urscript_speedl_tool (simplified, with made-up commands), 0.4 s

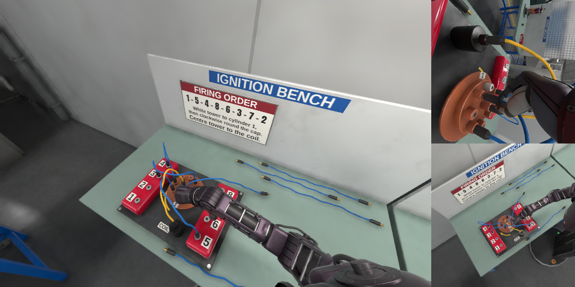R -125 616 329, -13 68 72, -97 6 -23, 0, tips 11 30 104, 14 47 105, 6 37 53, -8 35 48, -18 35 43. Base. Camera 1568, 0 71 70, 100 0 0

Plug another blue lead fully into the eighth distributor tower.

speedl(in_tool([0.025, -0.003, 0.022, 0.01, 0.02, -0.02]), a=5)
rq_move(254)
set_thumb([0.001, 0.003, -0.003])
set_index([0.001, -0.003, -0.003])
set_middle([0.000, 0.000, 0.000])
set_ring([0.000, 0.001, -0.003])
set_little([0.000, 0.000, 0.000])
set_base([0.000, 0.000, 0.000])
